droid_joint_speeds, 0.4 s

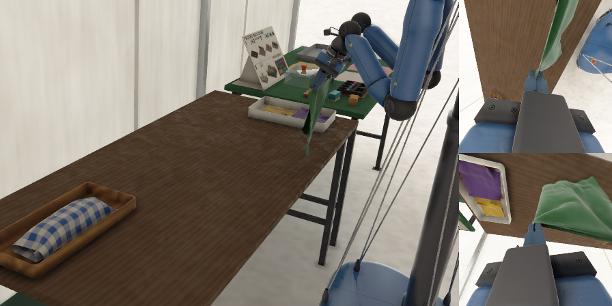R joints -11 -12 140 -4 -104 169, 402 -166 1105, 41 2 -91, -33 94 -13, 2. L joints -36 -5 133 -15 -108 -60, 396 53 1104, 41 1 -91, -91 -3 -41, 5. Torso joints 839. Base. Camera -31 1911 1632, 34 -85 -40, -92 -39 7

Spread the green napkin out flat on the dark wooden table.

[0.11, -0.10, 0.04, 0.22, 0.16, 0.04, 1.00, 0.05, -0.02, 0.02, 0.03, 0.01, -0.06, 1.00, 0.000, 0.000, 0.000, 0.000]
